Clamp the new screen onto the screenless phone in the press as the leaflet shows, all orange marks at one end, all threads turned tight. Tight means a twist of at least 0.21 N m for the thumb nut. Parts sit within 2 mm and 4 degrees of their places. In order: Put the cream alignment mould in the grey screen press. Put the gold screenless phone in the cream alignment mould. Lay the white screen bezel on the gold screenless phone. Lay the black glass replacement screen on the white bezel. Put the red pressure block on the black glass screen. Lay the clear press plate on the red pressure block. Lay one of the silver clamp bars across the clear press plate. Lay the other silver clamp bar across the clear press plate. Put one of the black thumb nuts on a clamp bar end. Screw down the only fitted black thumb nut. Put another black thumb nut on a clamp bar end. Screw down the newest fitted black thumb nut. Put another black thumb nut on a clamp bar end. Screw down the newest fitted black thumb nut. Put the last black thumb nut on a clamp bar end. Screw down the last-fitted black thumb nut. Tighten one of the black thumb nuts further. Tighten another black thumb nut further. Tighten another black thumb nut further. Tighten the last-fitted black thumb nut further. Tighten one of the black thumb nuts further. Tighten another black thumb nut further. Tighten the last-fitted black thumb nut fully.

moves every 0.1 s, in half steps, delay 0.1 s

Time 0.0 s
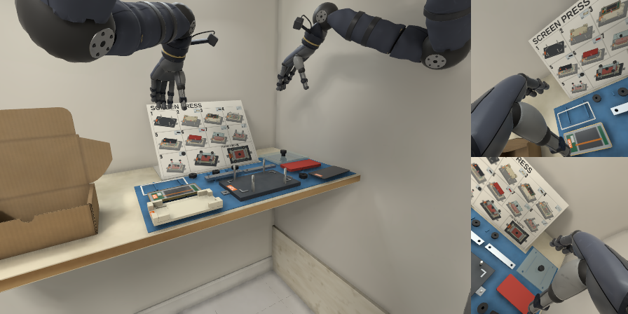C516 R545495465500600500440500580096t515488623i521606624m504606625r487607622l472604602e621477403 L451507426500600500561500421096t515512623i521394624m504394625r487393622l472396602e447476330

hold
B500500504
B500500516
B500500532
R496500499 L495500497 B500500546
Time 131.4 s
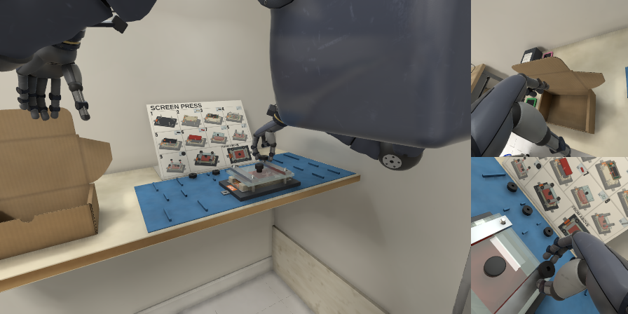C516 R520555451500600498426501567035t515522625i524572626m507572625r490540562l478540555e596537393 L411507371500600500590500456096t515512623i521394624m504394625r487393622l472396602e415498292

Rr500500503l500500502
Rl500500502
hold
Rr500500502l500500502
R496500499
R480500494502500501500l501500501
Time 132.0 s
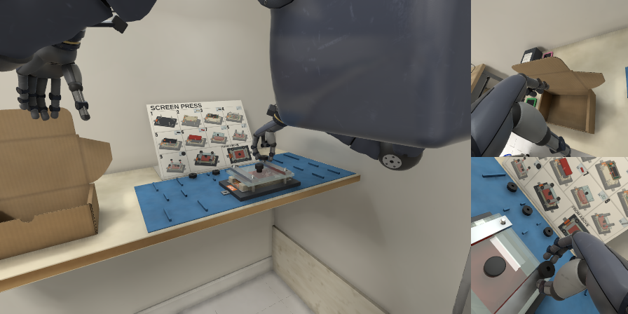C516 R520554452500600498426501567035t515522625i523572626m507572625r490540566l478540558e596537393 L411507371500600500590500456096t515512623i521394624m504394625r487393622l472396602e415498292

R470500484503500499500l501499501
R489500463503500499500e494512477
R518498449
R533500486
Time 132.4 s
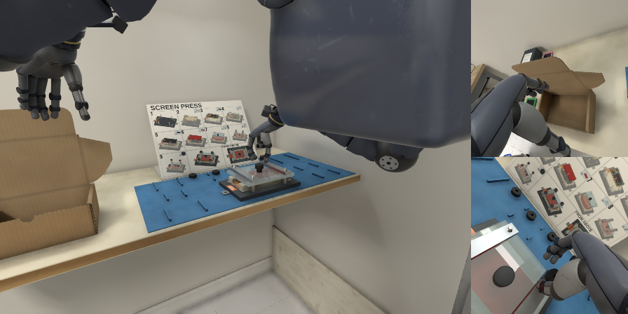C516 R516555446500600500426500567035t515521625i523572626m507572625r490540566l479539560e596539388 L410507371500600500590500456096t515512623i521394624m504394625r487393622l472396602e415498292

R539500536
R550502558
R554504556m498492499
R514504551i499495499m498493499 L505498503
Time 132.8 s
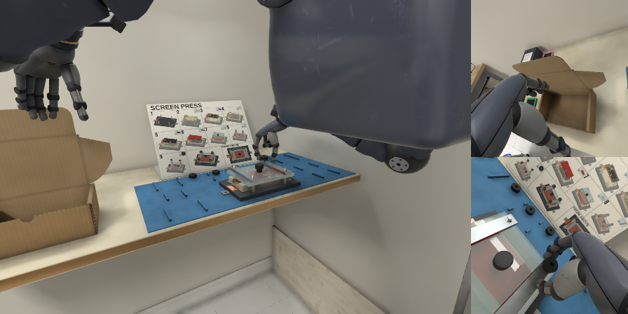C516 R524554452500600500425500566040t515521625i525578626m507574625r490540566l479539560e601537392 L410507371500600500590500456096t515512623i521394624m504394625r487393622l472396602e415498291

R460500541i499492499m499498500
R446498505i500498499m500501500 L498500496
R461498469
R465500462i500501500
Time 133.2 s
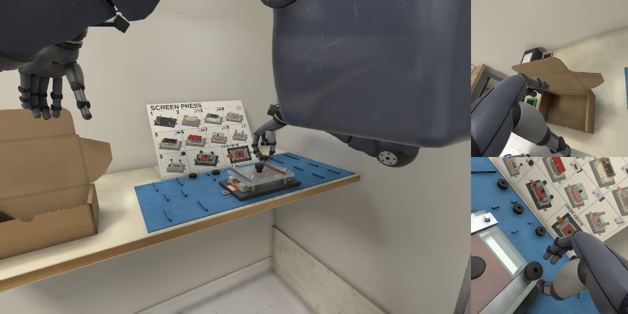C516 R519555456501600500426501567036t511520625i524571625m506571625r490540566l479539560e595536394 L410507371500600500590500456096t515512623i521394624m504394625r487393622l472396602e415498292

R463500463t507504500
R490500450t509509499
R527500443t506509499
R545500484t501502500
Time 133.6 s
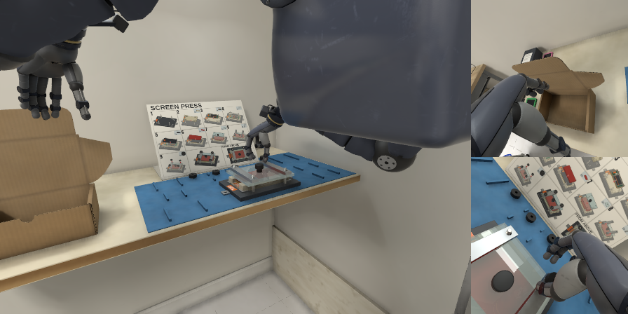C516 R515555446500600500425500567035t516522624i524572625m506572625r490540566l479539560e596539389 L410507371500600500590500456096t515512623i521394624m504394625r487393622l472396602e415498291

R545500533t498499500
R552502555m499498500
R552504555m498492498 L502500504
R511504551m499492498 L505498503
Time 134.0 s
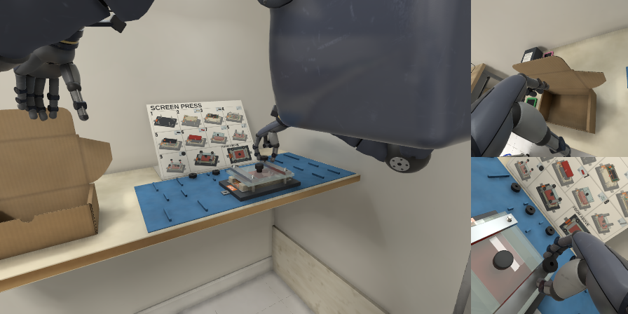C516 R524554451500600500425500566040t515522624i525579626m507574626r490540566l479539560e602537392 L410507370500600500590500456096t515512623i521394624m504394625r487393622l472396602e415498291

R460500541i498492499m500498500
R448498506i500498500m500500501 L498500499
R463500470
R464500461i500501500m500501500
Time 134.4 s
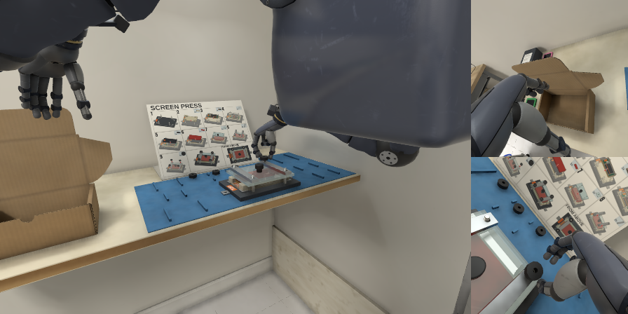C516 R519555456500600500426500567036t511521624i524571625m506571626r490540566l479539560e595536395 L411507371500600500590500456096t515512623i521394624m504394625r487393622l472396602e415498292

R461498461t507503501 L502498497
R490500450t509508500
R527502443t506509500
R545500484t501502500e535508478
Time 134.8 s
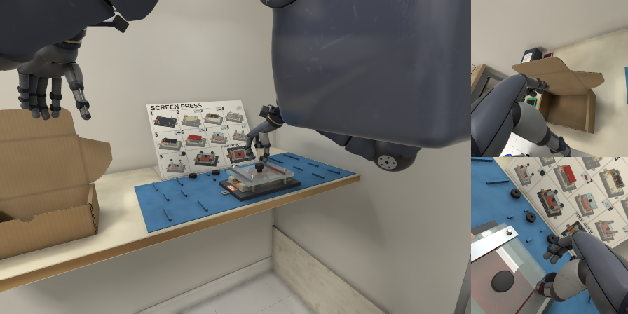C516 R515555446500600500425500567035t516522625i523572625m506572625r490540566l479539560e596539389 L410507371500600500590500456096t515512623i521394624m504394625r487393622l472396602e415498291

R547498534t498500500
R552502555
R552504555m498491498
R511504551t500499500i499494500m499492498 L503498502
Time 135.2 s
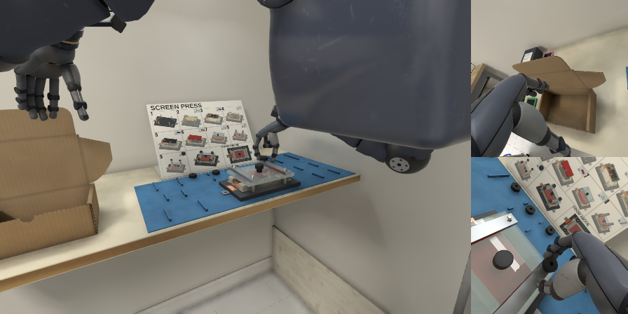C516 R524555451500600500425500566039t515523625i525579626m506574626r490540566l479539560e601537391 L410507370500600500590500456096t515512623i521394624m504394625r487393622l472396602e415498291

R460500541t500499500i499492500m500498500 L504498501
R448498506i500498500m500501500
R461498469 L494502498
R464500461m500501500
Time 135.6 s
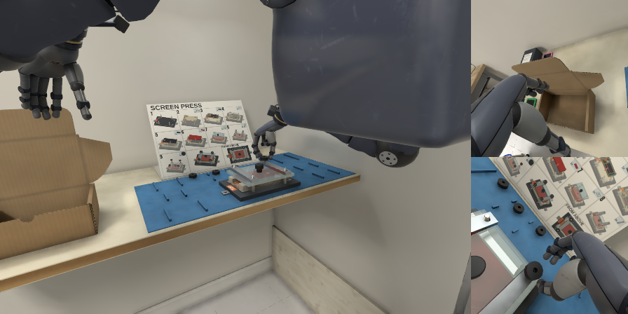C516 R519555456501600500426501567036t511521624i524571626m506571625r490540566l479539560e595536394 L411507371500600500590500456096t515512623i521394624m504394625r487393622l472396602e415498292

R461498461t507503500
R490498450t509509500
R528502444t506509499
R545502484t500502500
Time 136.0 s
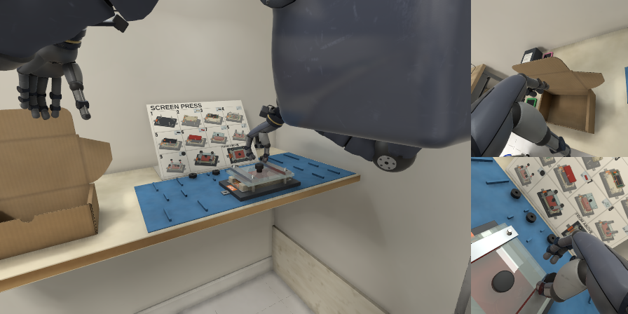C516 R515555446500600500425500567035t516522624i524571625m506572625r490540566l479539560e596539389 L410507371500600500590500456096t515512623i521394624m504394625r487393622l472396602e415498292

R545500533t498499500 L506498499
R551500556
R552502555m498492498
R511504551m499492498 L503498502
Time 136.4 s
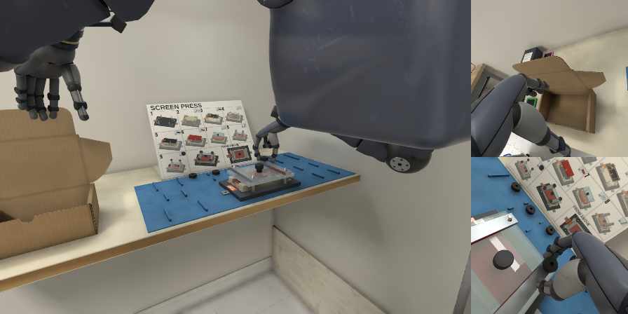C516 R524555451500600500425500566039t515522624i526579626m506574626r490540566l479539560e602537392 L410507370500600500590500456096t515512623i521394624m504394625r487393622l472396602e415498291

R460500541i498492499m500498500 L504498501
R449498507i500498500m500501501
R463500470 L494502498
R464500461i500501500m500501500
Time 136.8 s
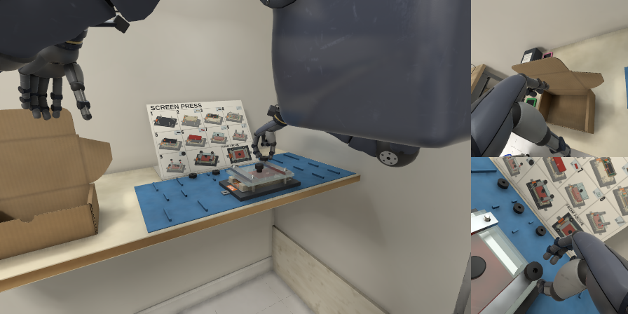C516 R519555456500600500426500567035t511521624i524571625m506571625r490540566l479539560e595536395 L411507371500600500590500456096t515512623i521394624m504394625r487393622l472396602e415498292

R461498461t507503500
R490500450t509508500
R527502443t506509499
R545500484t500502500
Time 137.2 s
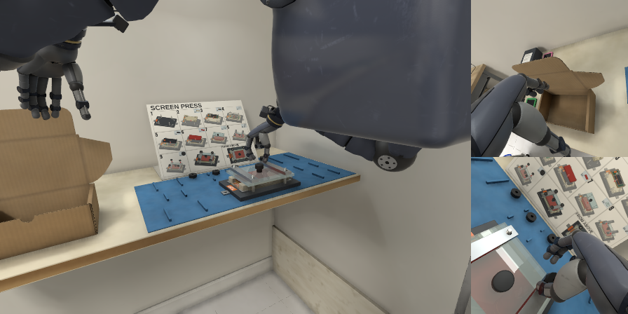C516 R515555446500600500425500567035t516521624i524572625m506572625r490540566l479539560e596539389 L410507371500600500590500456096t515512623i521394624m504394625r487393622l472396602e415498292

R547498534
R552502555t498499500
R552504555t499499500m498491498
R511502551m499492498 L505498503
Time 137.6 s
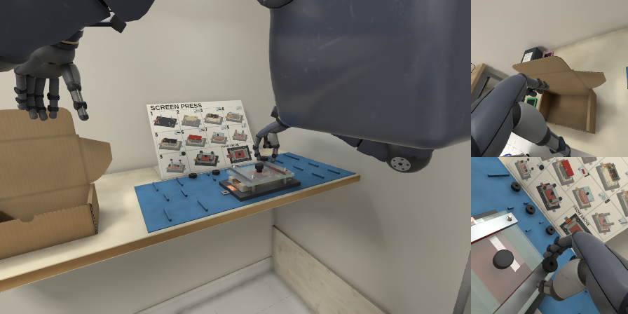C516 R524555451500600500425500566039t516522624i525579626m506574626r490540566l479539560e602537392 L410507371500600500590500456096t515512623i521394624m504394625r487393622l472396602e415498291

R459500542i499491499m500499500
R448498506i500498499 L498500499
R463500470i500499500 L494504498
R465500459i500501500
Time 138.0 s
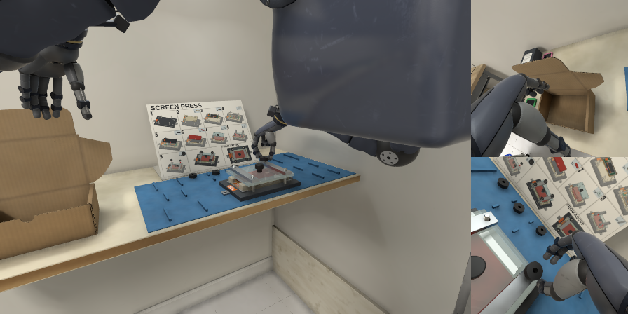C516 R519555456500600500426500567036t511520624i524571625m506571625r490540566l479539560e595536395 L411507371500600500590500456096t515512623i521394624m504394625r487393622l472396602e415498292

R461498461t507503500
R490498450t509508500
R528500444t505508500e532518456
R545502484t500502500
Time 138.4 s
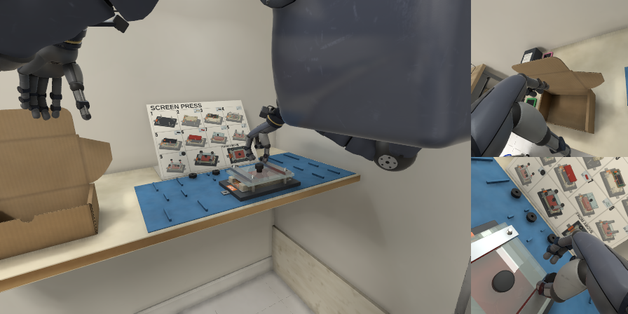C516 R516555446500600500425500567035t516522624i524571625m506572625r490540566l479539560e596539389 L410507371500600500590500456096t515512623i521394624m504394625r487393622l472396602e415498292

R544500535
R551502556t498499500
R553504550t499499500m498492498
R513504521m499493498 L503498502
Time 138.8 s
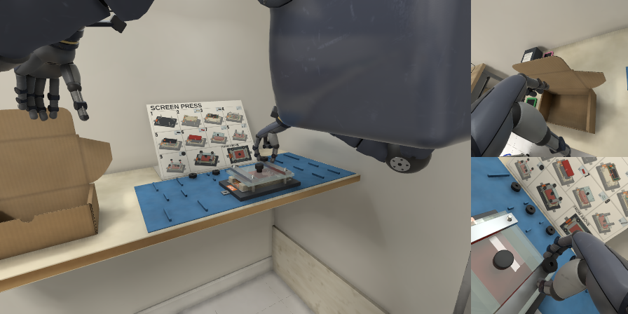C516 R524555451500600500425500566039t515523624i525579626m506574626r490540566l479539560e602537391 L410507371500600500590500456096t515512623i521394624m504394625r487393622l472396602e415498291

R464500492i498491500m500499500
R457498485
R477498491i500495500 L495502497
Ri500499500
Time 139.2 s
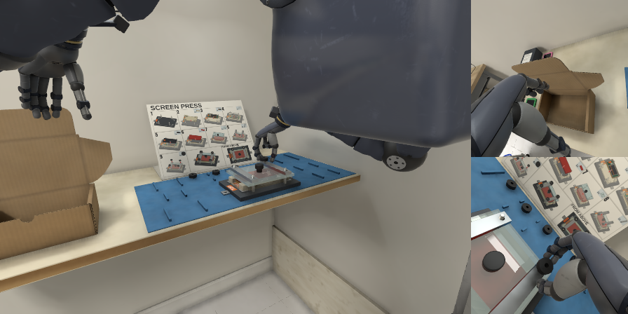C516 R520555451500600500426500567034t515522624i523570626m506571625r490540566l479539560e597537392 L411507371500600500590500456096t515512623i521394624m504394625r487393622l472396602e415498292

Ri500502500
Ri500502500
hold
R495486504t500496500i500504500m500504500
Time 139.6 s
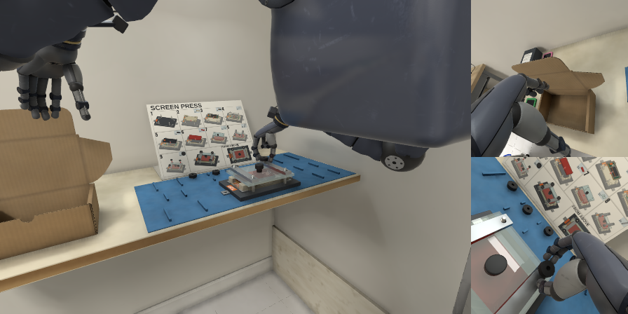C516 R520555451500600500426500567034t515522624i523571626m506571625r490540566l479539560e597537392 L411506371500600500590500456096t515512623i521394624m504394625r487393622l472396602e415498292

R489462509
R472458524
R446474543
R429490555
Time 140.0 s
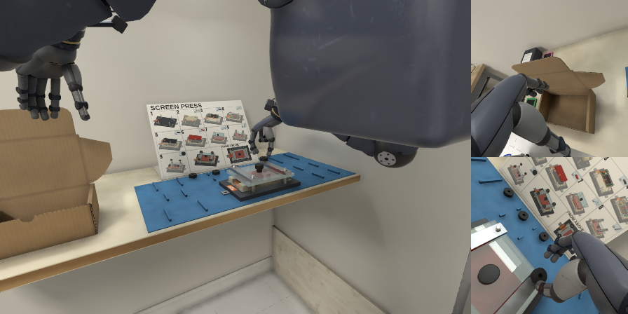C516 R515549455500600500425500567042t515518624i523575626m506575625r490540566l479539560e589534399 L411506371500600500590500456096t515512623i521394624m504394625r487393622l472396602e415498291

R424498559
R427512557e450460546
R435530553e466456547
R452548542e478466533
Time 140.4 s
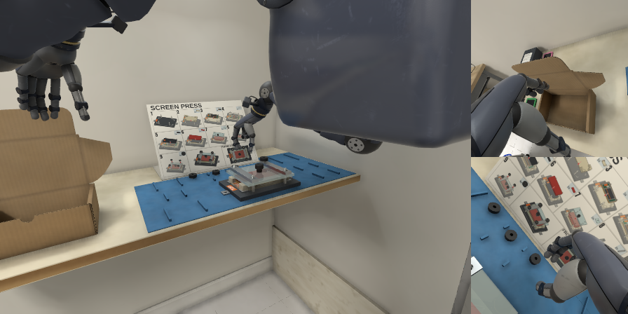C516 R499550468501600499425501566042t515518624i523575626m506575625r490540566l479539560e577525409 L410507371500600500590500456096t515512623i521394624m504394625r487393622l472396602e415498291

R472560524e494482520
R488550511e505492511
R498524503
hold
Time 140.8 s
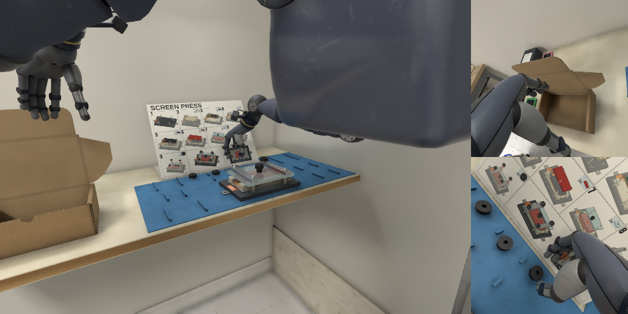C516 R493561473501600500425501567042t515518624i523575626m506575625r490540566l479539560e576522412 L411507371500600500590500456096t515512623i521394624m504394625r487393622l472396602e415498291

hold
hold
R503522499
R504542498
